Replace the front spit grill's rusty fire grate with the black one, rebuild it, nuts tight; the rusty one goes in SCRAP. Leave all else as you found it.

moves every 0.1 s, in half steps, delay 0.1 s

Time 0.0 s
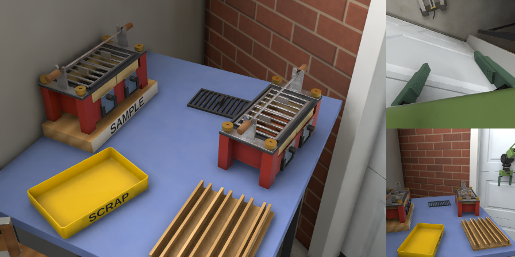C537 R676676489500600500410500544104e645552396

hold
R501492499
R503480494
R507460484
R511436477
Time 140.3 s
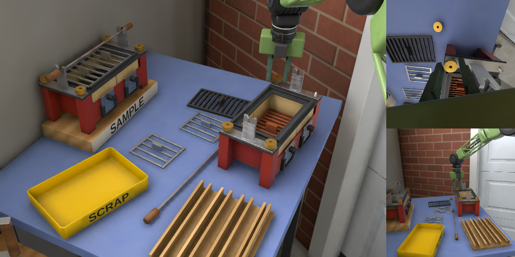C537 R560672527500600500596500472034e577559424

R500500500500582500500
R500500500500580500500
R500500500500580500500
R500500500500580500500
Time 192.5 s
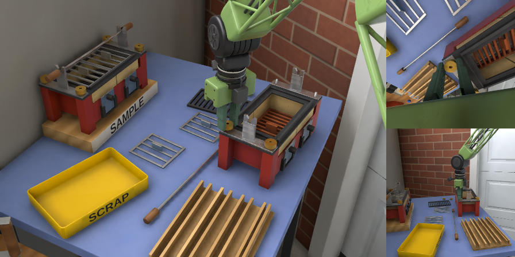C537 R523672473500600500582500557025e556532393

R501500499500492500500
R501500499500464500500
R500500500500434500500
R500500500500420500500
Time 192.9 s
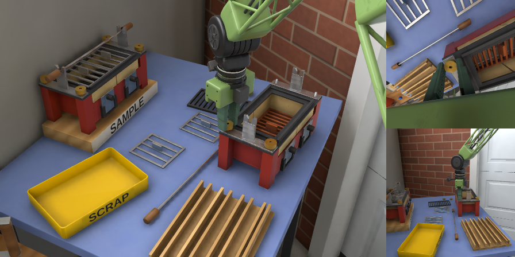C537 R523672473500600500575500566024e556532392

R500500500500418500500
R500500500500420500500
R500500500500420500500
R500500500500420500500
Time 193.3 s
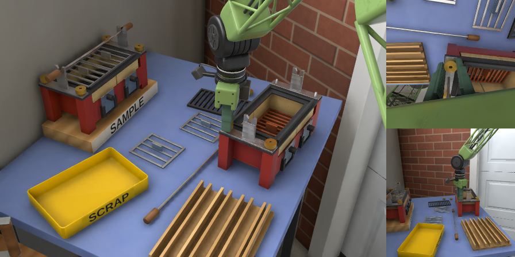C537 R523672472500600500515500599024e555532392

R500500500500420500500
R500500500500418500500
R500500500500418500500
R500500500500420500500
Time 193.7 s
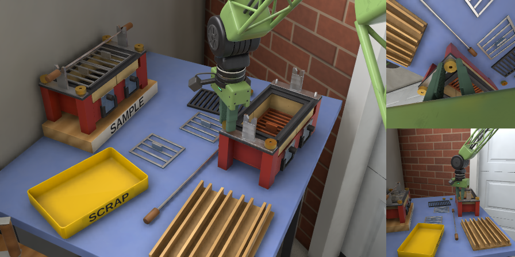C537 R523672472500600500455500589024e555532392

R500500500500420500500
R500500500500420500500
R500500500500420500500
R500500500500420500500
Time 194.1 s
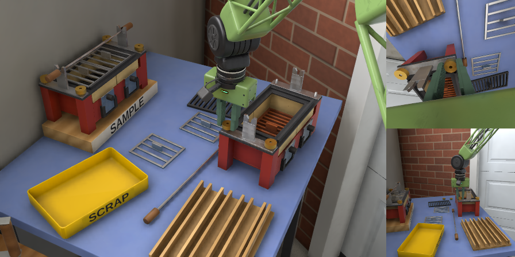C537 R523672472500600500412500547024e555532392

R500500500500420500500
R500500500500418500500
R500500500500418500500
R499500501500420500500
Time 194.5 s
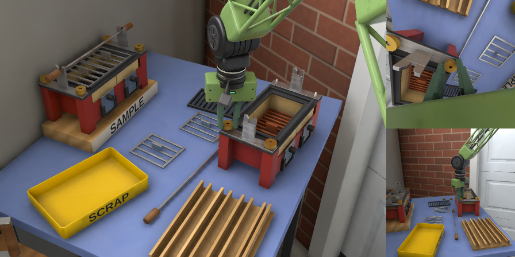C537 R523672472500600500401500486024e556532392

R499500501500420500500
R499500501500420500500
R499500501500420500500
R499500501500420500500
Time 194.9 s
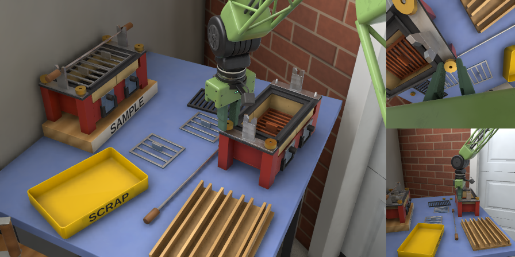C537 R523672472500600500427500432024e556532392

R499500501500420500500
R499500501500418500500
R499500501500418500500
R499500501500420500500
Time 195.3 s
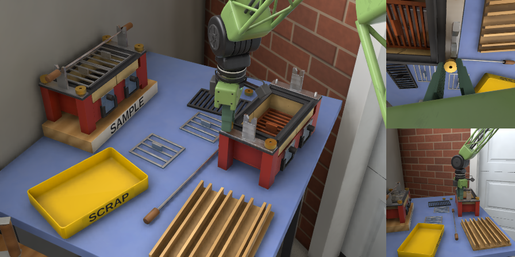C537 R523672472500600500473500404024e556532392

R497500500500420500500
R499500499500420500500
R499500499500420500500
R499500499500420500500
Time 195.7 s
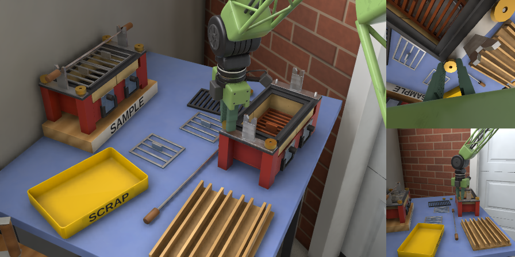C537 R523672472500600500533500406024e556532392

R499500499500420500500
R499500499500418500500
R499500499500418500500
R499500499500420500500
